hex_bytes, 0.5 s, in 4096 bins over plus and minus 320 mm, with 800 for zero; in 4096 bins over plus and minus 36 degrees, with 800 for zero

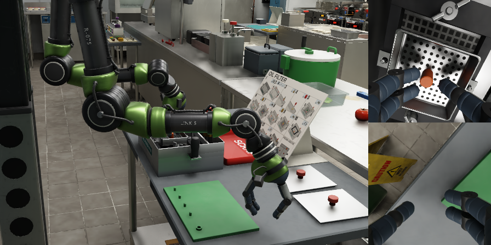R 220 561 932, 0 100 0, -90 0 44, 37, tips 0 -27 146, 12 26 147, -12 26 146. L -31 549 1457, -4 100 -3, 86 5 50, 22, tips 0 20 145, 12 -20 147, -12 -19 146. Base. Camera 650, 1 33 94, 100 -2 0

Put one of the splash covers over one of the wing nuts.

800800800800800800B648008008008008008008008008008047F46A278D7E87FFD2E800800800800800800800800800800800800
